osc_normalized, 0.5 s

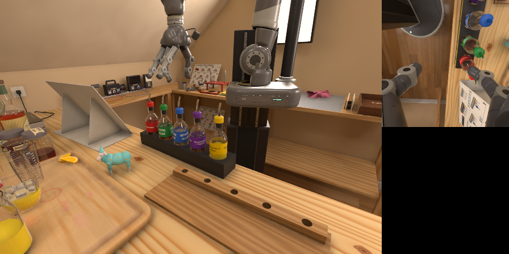R 212 -294 289, 0 0 -100, 91 -42 0, 83, tips 0 -54 176, 30 124 157, 0 52 178, -30 122 159. Base. Camera 947 -42 373, -89 -25 -37, -26 97 -3

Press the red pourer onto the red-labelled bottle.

done
